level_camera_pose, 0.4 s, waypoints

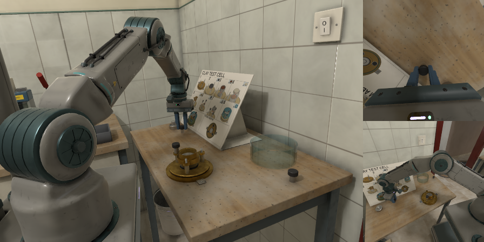R -27 326 970, 0 100 -1, -95 0 31, 24. Base. Camera 372, -3 30 96, 100 9 0
R493581493500600499405500531024 B500500500

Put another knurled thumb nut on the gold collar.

R497574475500600499408499461016
